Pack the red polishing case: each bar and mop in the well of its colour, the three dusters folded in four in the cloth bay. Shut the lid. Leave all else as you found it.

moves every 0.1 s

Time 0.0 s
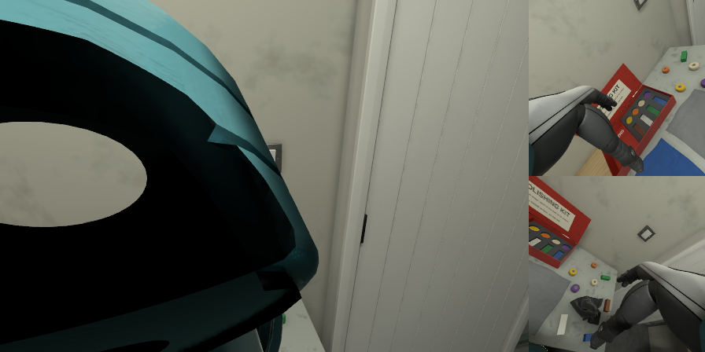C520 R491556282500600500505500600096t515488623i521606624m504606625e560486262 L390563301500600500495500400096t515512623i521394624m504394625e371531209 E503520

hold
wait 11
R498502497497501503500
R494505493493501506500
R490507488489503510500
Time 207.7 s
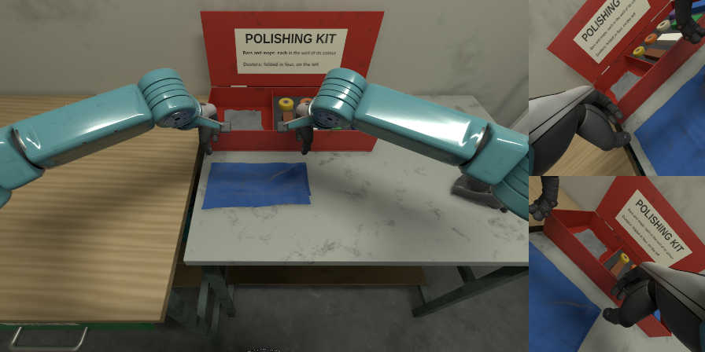C552 R524609358500600500492500600027t515526624i521568625m504568625e588563295 L469609358499600500494500400026t515474624i521432626m504432625e407562292 E500552

hold
R500500500
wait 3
R500500498501498500500 L500501498500503500500
R500501497501495500500i500501500 L500501496500505500500t500501500i500499500e494496498
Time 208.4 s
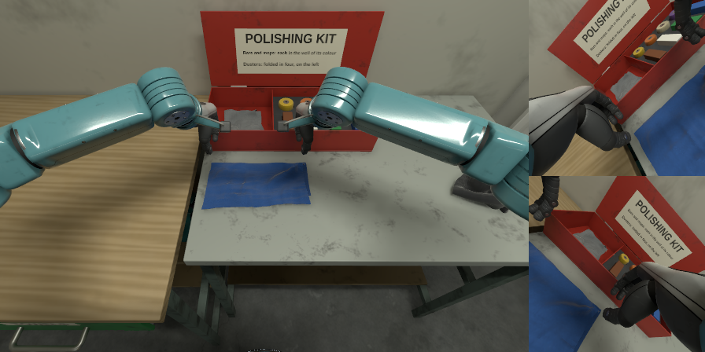C552 R524609358500600500491500600027t515526624i521568625m504568625e588563295 L469609358499600500492500400026t515474624i521432626m504432625e407562292 E500552

R499502494500491500500 L500501494500509500500
R499502492500487500500t500499500m500501500 L501501492500513499500m500499500
R499502491500485500500 L501503490500516499500
R499502491500484500500e512496496 L501502489500517500500t500501500i500499500
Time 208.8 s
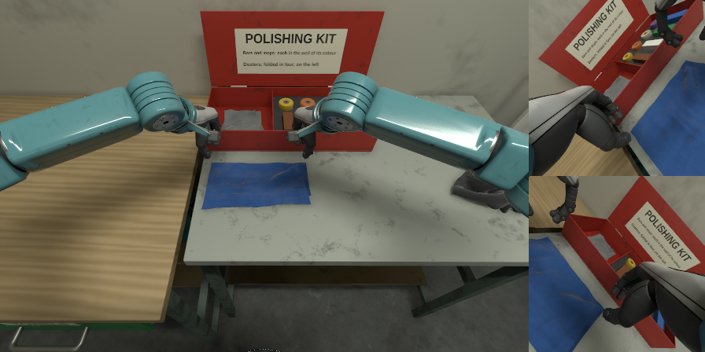C552 R523609355500600501475500597029t515525624i521569625m504569625e592563293 L469610355500600500475500403028t515475624i521432626m504431625e402561290 E500552

R499502490500483500500 L501502489500517500500
R499502490500483500500t500499500i500501500m500501500 L501502490500516500500t500501500m500499500
R499503490499483500500 L501503490500516500500
R498502490499483500500 L501502490500517500500t500501500i500499500
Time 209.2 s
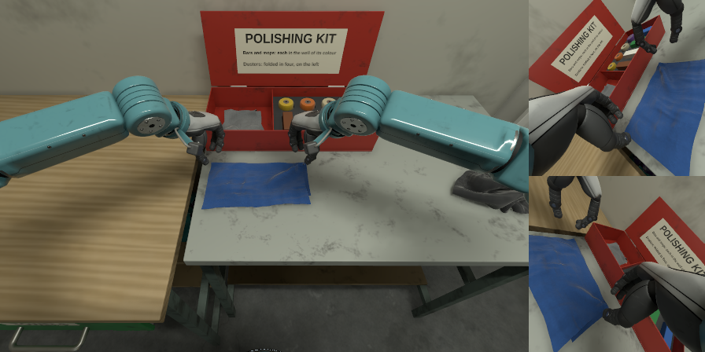C552 R523610351500600500452500588030t515524624i521569625m504570625e597562292 L470610350500600501453500412030t515475624i521431626m504431625e398561287 E500552

R499502491500484500500 L500502490499517500500
R499503491500484500500t500499500i500501500 L500502490499516500500t500501500m500499500
R499504491500484500500 L500503491500516499500
R499504492500483500500t500499500i500501500m500501500 L501504491500517499500t500501500i500499500
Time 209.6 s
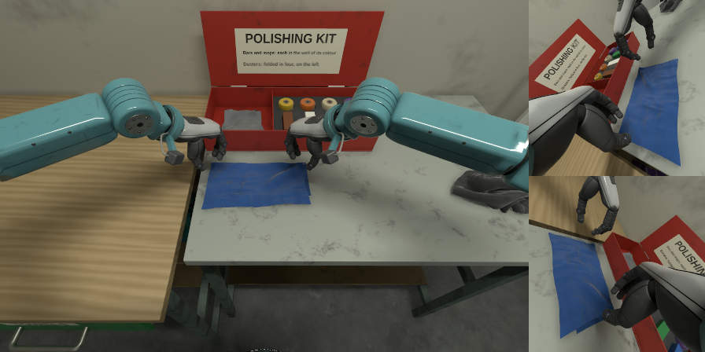C552 R522611347501600501433500574031t515524624i521570625m504570625e599561290 L470611346500600500433500425031t515476624i521430626m504430625e395560285 E500552

R499504492500483500500 L501504491500517500500
R499504492500483500500t500499500i500501500m500501500 L501504491500516500500t500501500m500499500
R499505492500484500500 L501505491500516500500e499497500
R499506491499484500500 L501506491500517500500
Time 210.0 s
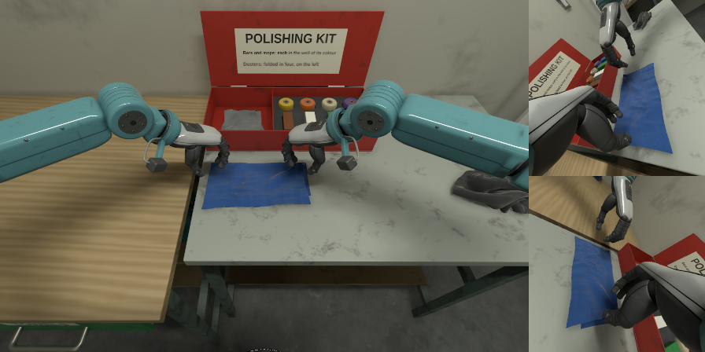C552 R522613345500600501419500558033t515523624i521571625m504571625e600561289 L470613343500600500419500441033t515477624i521429626m504429625e394560284 E500552

R499509490499483500500 L501508490500517500500
R499511489500483500500 L502511488500517500500
R498513489500484500500 L501513488500517500500
R498514489500484500500e497504501 L501514488500516500500
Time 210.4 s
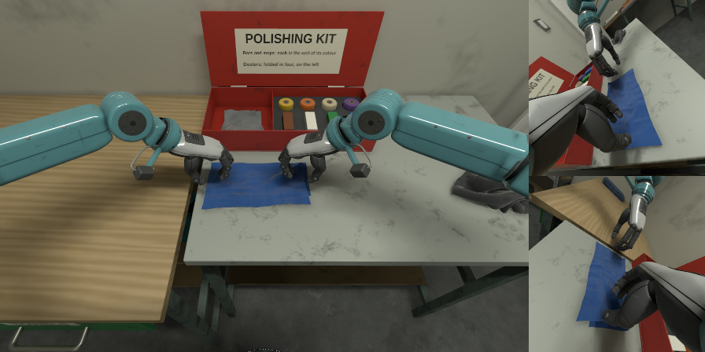C552 R521618340500600501406500535033t515523624i521571625m504571625e600563289 L471617338500600500406501465033t515477624i521429626m504429625e395561284 E500552

R498516490500483500500 L501516489500516500500
R498516491500483500500 L502517490500517500500
R498516491500484500500 L502516491500516500500
R499514492500485500500 L502515492500515500500
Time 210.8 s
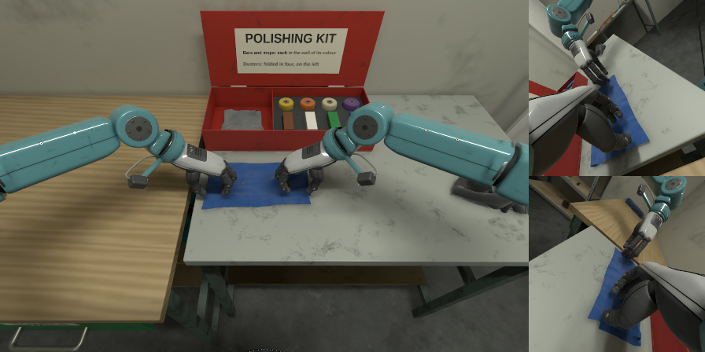C552 R520624336500600501401500512033t515523624i521571625m504571625e598566289 L472624334501600500401501488033t515477624i521429626m504429625e397565284 E500552

R499511494500488500500 L501511494500511500500
R499507497500493500500 L500508495500508500500
R500504498500497500500
hold
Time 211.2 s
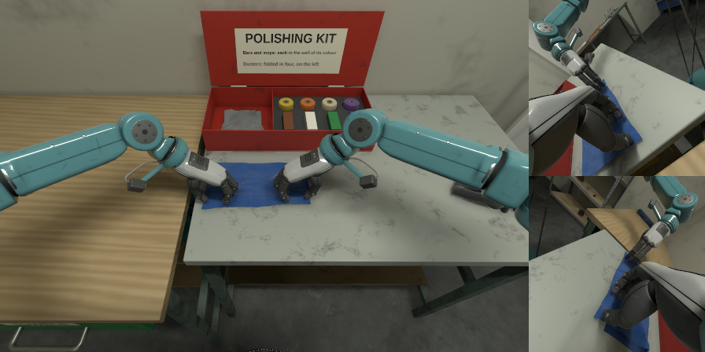C552 R520627334500600501400500500033t515523624i521571625m504571625e596568289 L472627332501600500400501500033t515477624i521429626m504429625e399567284 E500552

hold
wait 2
R500501500 L500501500
R500503501 L501503500
R500504500 L501504500499500501500
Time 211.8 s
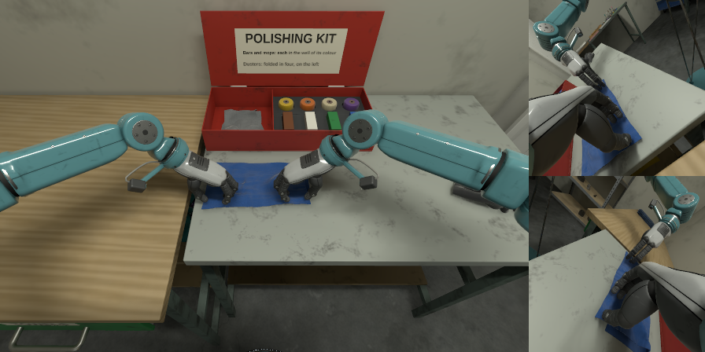C552 R520628334500600501400500500033t515523624i521571625m504571625e596568289 L472628332501600500400501500033t515477624i521429626m504429625e399567284 E500552

R500504500499499499500 L500504500
R500504500 L500504500
R499504501 L500505500
R499504500 L500505500
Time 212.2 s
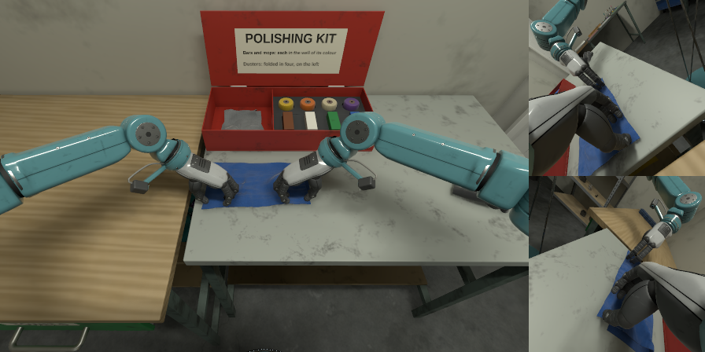C552 R520630334501600500400501499033t515523624i521571625m504571625e595569289 L472630332500600500400500500033t515477624i521429626m504429625e400568285 E500552

hold
R500502500 L501502500
hold
L500501500
Rm500502500 Li500499500
Lm501499500
Rm500502501
Li500498500
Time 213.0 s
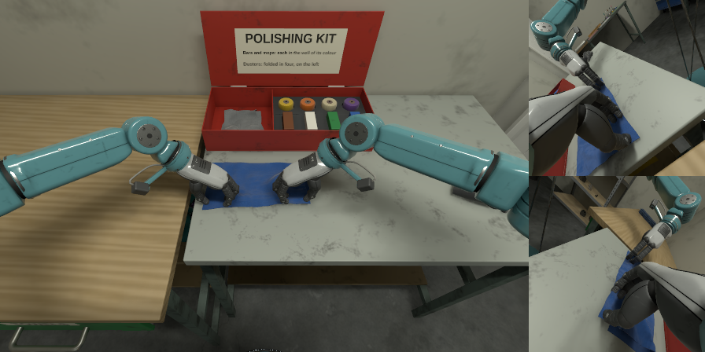C552 R520630334500600500400500499033t515523624i521571625m504571625e595569289 L472630332500600500400500500033t515477624i521429625m505428625e400568285 E500552

L500502500
R500502500 Lt500498500i500502500
Rt501507499i500496499m500499500 L501502500t501491499i500506499m500503500
R499502499t501514497i499491498m500496499 L502502500t501484497i500511498m500505499
R498502499t502518496i499489498m500495499 L502502501t502483495i500512497m500506498
R498502499i500491498m500495499 L502501501t501487496i499510497m500506498
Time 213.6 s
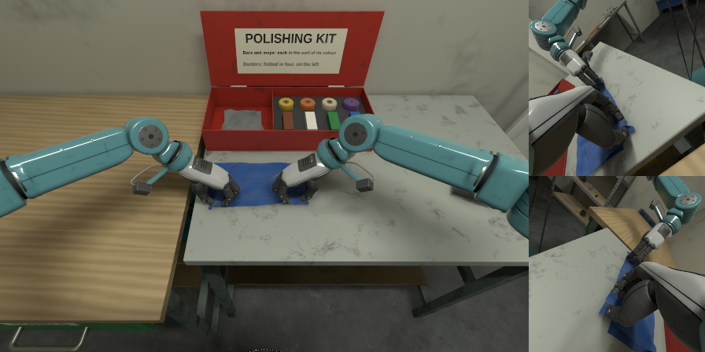C552 R519630334500600500400500499016t516534622i521564624m504568624e594569289 L473631332500600500400500500013t516464622i521438624m505433624e400569285 E500552

R498501500t501509498i500494499m500495500 Lt501492498m500505500
R499501500t500505499i500496499m500495500 L502500501i500504500m500504500
R499501500t498489504i500506503m500501502 L502500501i500503500
R499501499t498490505i500503503m500498502 L502500501t500496499i500505499m500503499
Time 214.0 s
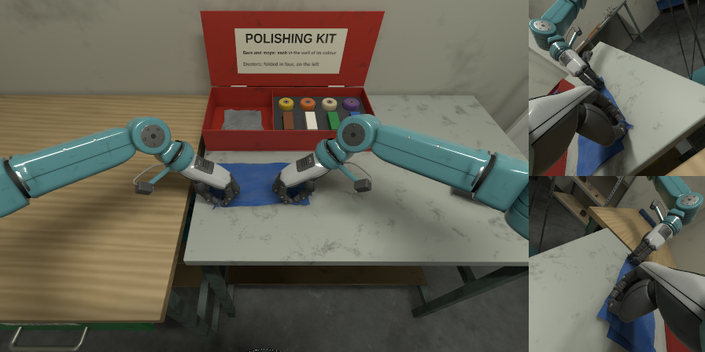C552 R519631334500600500400500499005t517541621i521559623m504563624e594570290 L473631332500600500400500500003t517458620i521443623m505438624e401569285 E500552

R498501499t499492503i500505502m500501501 L502500501t500495499i500505499m500504500
R497501499t500505499i500497499m500499500 L503500501t500494499i500505499
R496502499t501515495i500492497m500496498 L504500501t500494498i500506498m500503500
R496502499t502517494i500490497m500495499 L503500501t500493498i500507498m500503500
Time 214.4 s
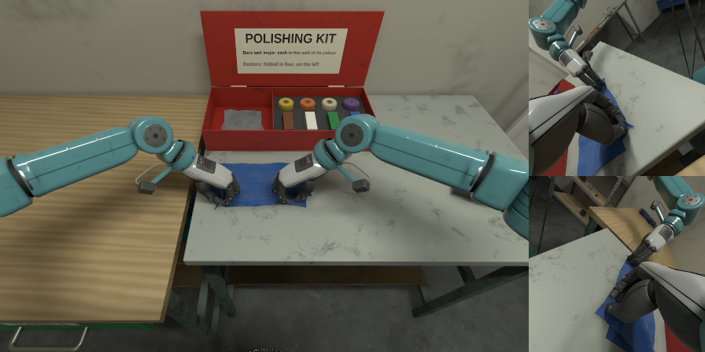C552 R518631333501600500400501499006t516539622i521558624m504561624e593570290 L475631332500600500400500500000t516457621i521443624m505441623e402569286 E500552

Rt501512496 Lt500492498i499508498
L501500500m500502500
Rm500499500 Lt501491497i499509497m500503499
R500500500t499493504i500502502m500500502 Li500510497
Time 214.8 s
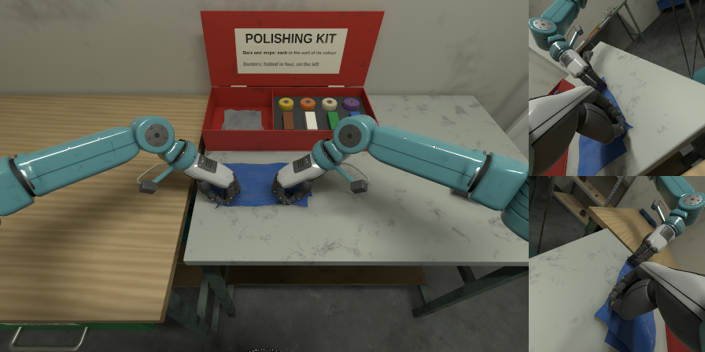C552 R517631333501600500400501499000t516546621i521555623m504557623e593570290 L475631332500600500400500500000t515457622i520443624m505444624e402569286 E500552

Rt499494504m500499502 L500501500t501490496m500503499
Rt500496503i500501502m500499502
Rt500501501i500498501m500497501 Li499510496
Rt500503501i500497501m500497501 Lm500503499
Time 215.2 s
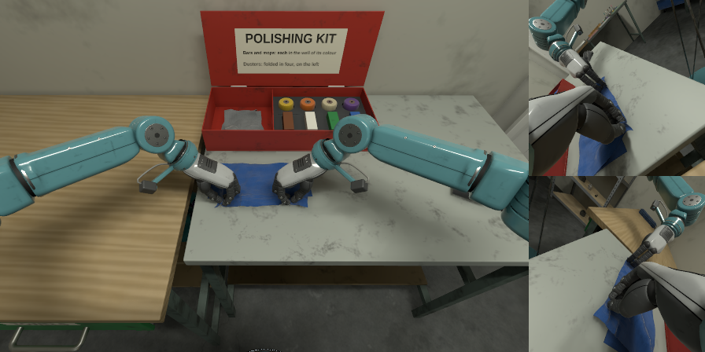C552 R517630333500600500400500499000t515542624i521556625m504555625e593570290 L475631333500600500400500500000t515457622i521445625m505445623e402569286 E500552

Rt500504500i500496500m500496500
R501501500t500505500i500494500m500496500 L500500501
R501500500i500494499m500495500 L500499501
R500497501i500493498m500495500 L500496501
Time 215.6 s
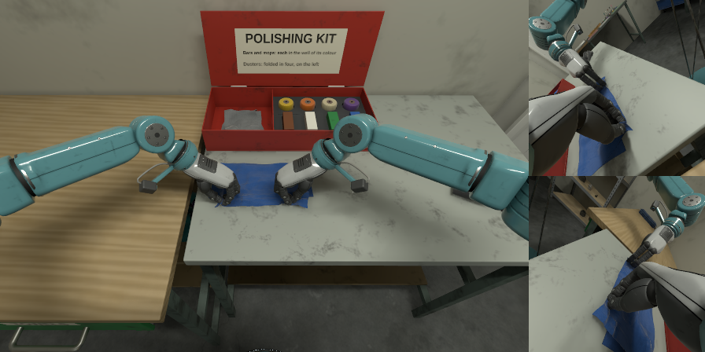C552 R517630333500600500400500499000t514543625i521553626m504551625e593569290 L475630333500600499400500500000t515457622i521445624m505445624e402569286 E500552

R500495501t501505499i500495499m500497500 L500493501e498493502
R500492501t501513496i499492497m500498498 L500492502
R500492501t502520493i499489496m500496497 L500492502
R500494501t503524491i498485494m500495496 L500494501
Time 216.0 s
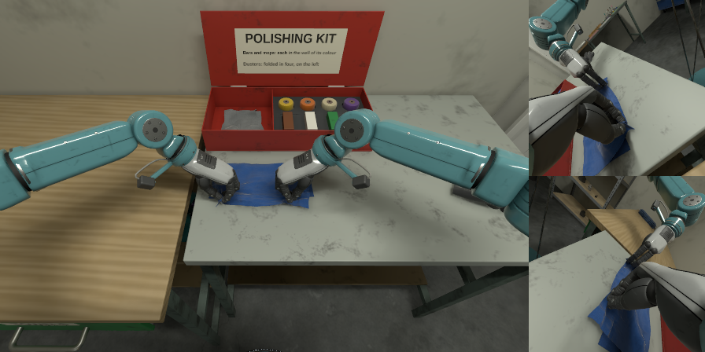C552 R517627333501600500400501499000t514544625i522552626m504550625e593568290 L475628333500600500400500500000t515457622i521445624m505445623e402566287 E500552

hold
Rt501498499i499499499m500501500
L500500500
hold
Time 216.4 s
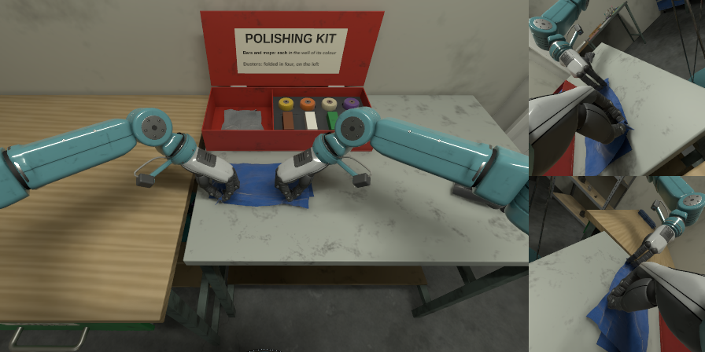C552 R517627333501600500400501499000t514543625i521552626m504551625e594568290 L475627333500600500400500500000t515457622i521445624m505445623e402566287 E500552

Rt502507497i500494498m501498499
Rt501505499i500496499m501499500
hold
Rt501504499i499497499m500499500
R500500500500501500500t501503498i499498499
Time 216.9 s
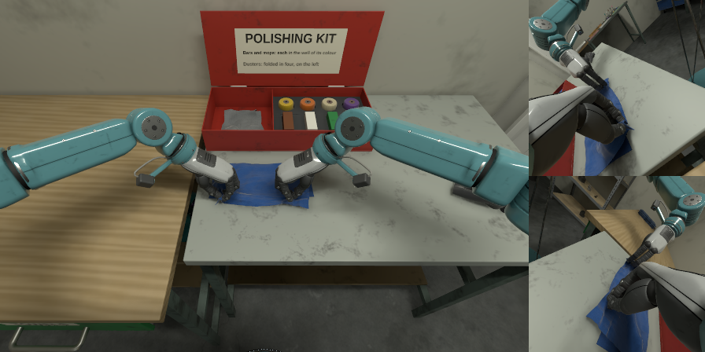C552 R517627333501600500400501499000t514543625i522551626m504550625e594568290 L475627333500600500400500500000t515457622i521445624m505445623e402566287 E500552

R500500499500502500500t501499499i500502500m500503500
R501500499500502501500t501495500i500505500m500505500
R501500499500502501500t500490500i500510500m500510500
R501500499500502500500t500494500i500505500m500505500
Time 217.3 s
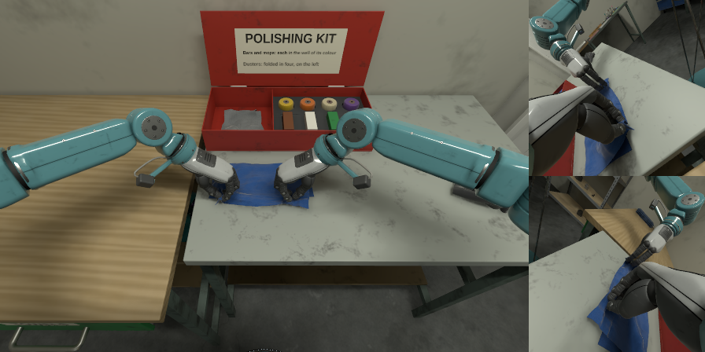C552 R517627333500600500400500502002t515538624i521556626m504555625e595568290 L475627333500600500400500500000t515457622i521445624m505445623e402566287 E500552

R500501499500503500500t500492500i500508500m500508500
Rt501497500i500503500m500504500
R501500499500502501500t501493500i500507500m500507500
R501500499500502501500t500496500i500503500m500504500
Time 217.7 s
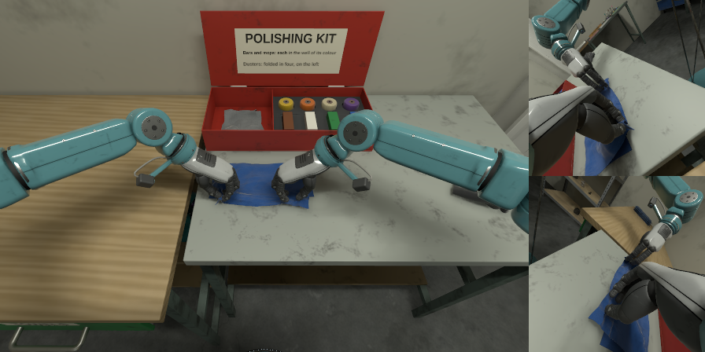C552 R517627333499600500400499505016t515531624i521563626m504563625e596568289 L475627333500600500400500500000t515457622i521445624m505445623e402566287 E500552

R500500499500503500500t500493500i500506500m500507500
R500500499500503500500t500496500i500503500m500504500
Rt500494500i500506500m500506500
R501501499500502501500m500503500
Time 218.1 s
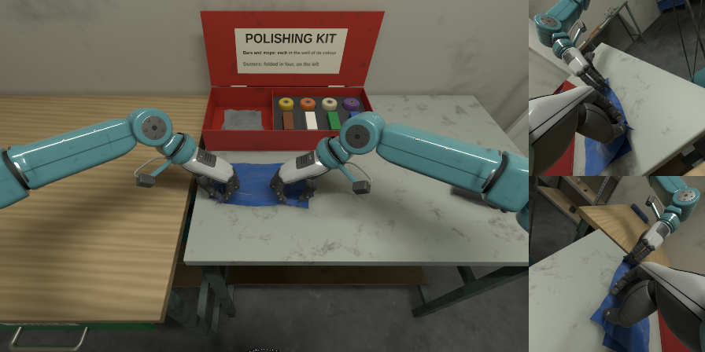C552 R517627332499600500400499509028t515525624i521568626m504569625e597568289 L475627333500600500400500500000t515457622i521445624m505445623e402566287 E500552

R501500499500502501500t500494500i500506500m500506500
R501501500500502500500m500504500
R500504500t500496500i500504500m500504500
R500506500500501500500
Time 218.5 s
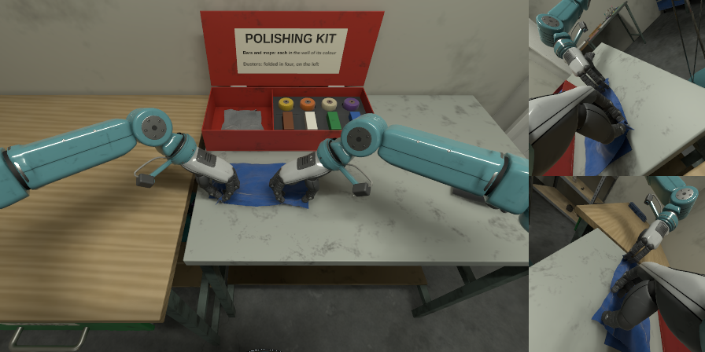C552 R518628332499600500401499511040t515520624i521574626m504574625e597569288 L475627333500600500400500500000t515457622i521445624m505445623e402566287 E500552

R500505500
hold
R500501500
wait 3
R500501500
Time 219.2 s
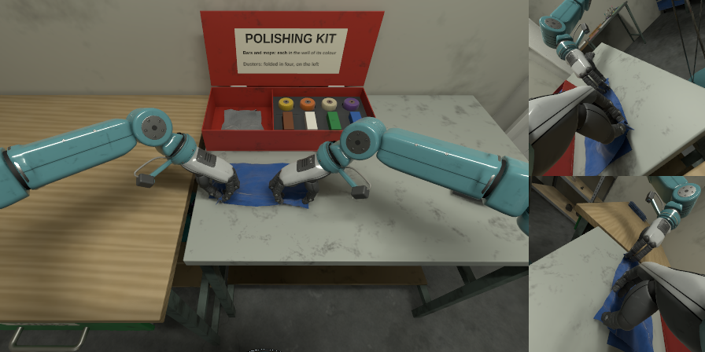C552 R518629332498600500401498512042t515519624i521575626m504575625e597570288 L475627333500600500400500500000t515457622i521445624m505445623e402566287 E500552

R500502500
R500503500
R500504500
R500504500
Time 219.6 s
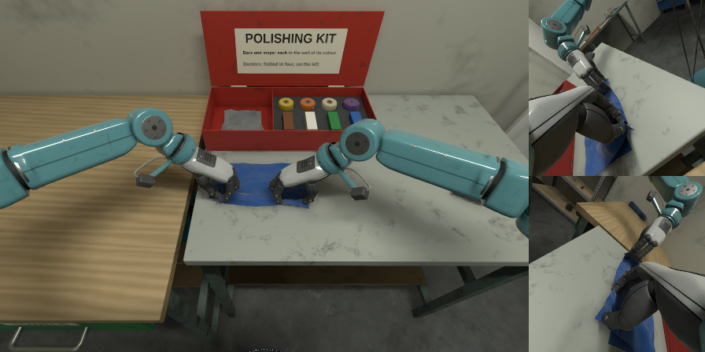C552 R518630332498600500401498512042t515519624i521575626m504575625e597570288 L475627333500600500400500500000t515457622i521445624m505445623e402566287 E500552

hold
R500502500
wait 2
Rt501500501
R500503500t501502501i500498500m500498501
Rt501507499i499495499m500499500
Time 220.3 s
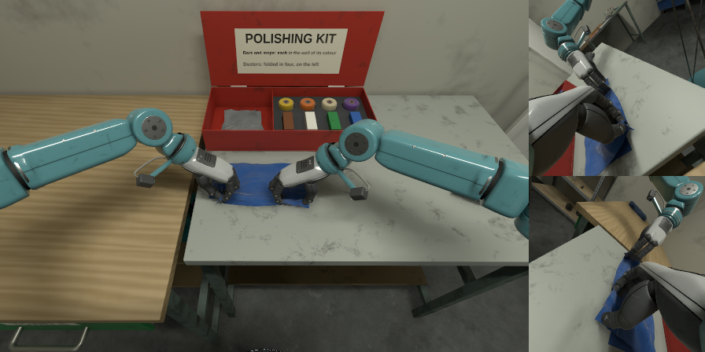C552 R518630333498600500401498512042t515518625i521575626m504574625e597570288 L475627333500600500400500500000t515457622i521445624m505445623e402566287 E500552

R499503499t501514497i499490498m500496499
Rt501521495i499487497m500494498
Rm500494499
R499502499t501510498i500493499m500495500
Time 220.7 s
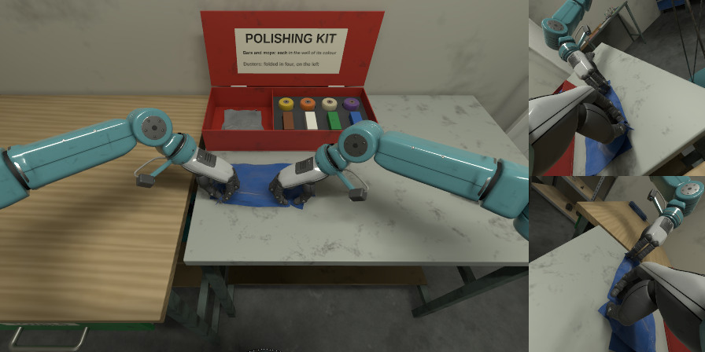C552 R517631332498600500401498512013t516537620i520562623m504569624e596570288 L475627333500600500400500500000t515457622i521445624m505445624e402566287 E500552

Rt501505500i500496500m500495500
R499501500t500504500i500496500m500495500 Lt502489496
Rt499489504i501506502m500499501
R499501500t499492503i501505502m500502501
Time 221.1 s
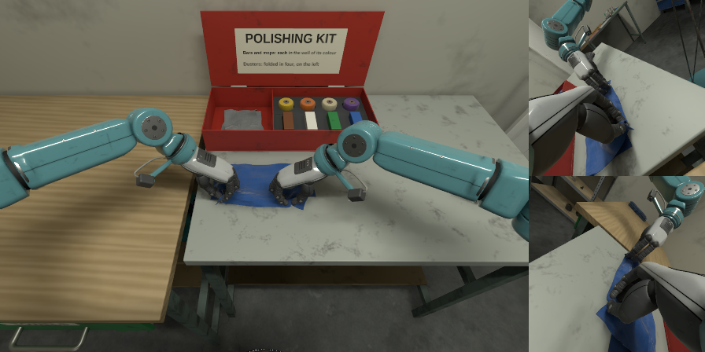C552 R517631332498600500401498512012t516536622i521561624m504566624e596571288 L475627333500600500400500500000t515457622i521444625m505445624e402566287 E500552

Rt499498501i500500501m500500501
R499502499t501510497i500493498m500497499
Rt501514496i499490497m500495499
R499501499
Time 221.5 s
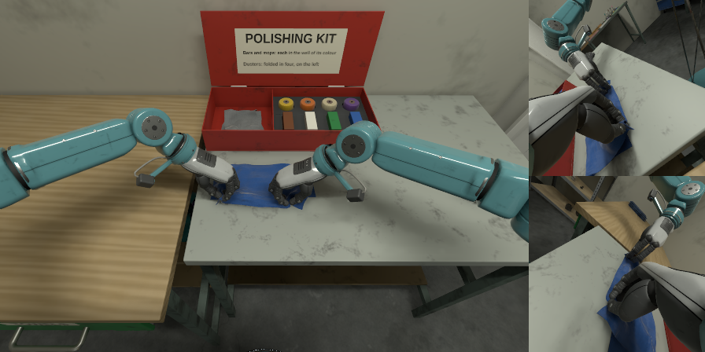C552 R516631332498600500401498512004t516542621i521557623m504564623e596571288 L475627333500600500400500500000t515457622i521444625m505445624e402566287 E500552

R499501500i500495499m500497500
R498501500t500504499m500497500
R497501500t501505499i500495499m500497500
Rt501506498m500497500
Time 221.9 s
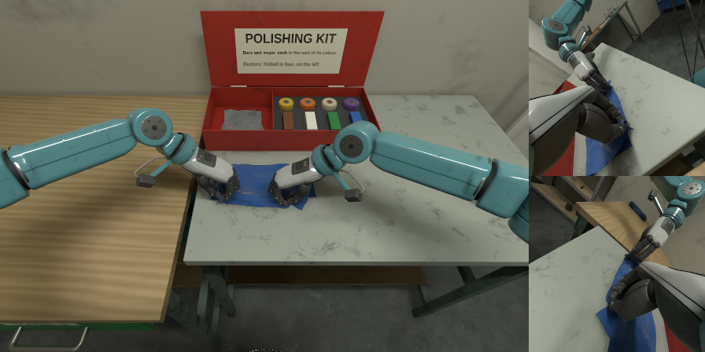C552 R515631332498600500401498512000t516545621i521555623m504560623e595571288 L475627333500600500400500500000t515457622i521444625m505444624e402566287 E500552

Ri500494498
Rt501507497m500498500
Ri500493498
Rm500498500
Ri499493498
Rt501507498m500498500
Rt501508498
Rt501508497i499493497
Rt501509497i499492497m500498500
hold
R500500500
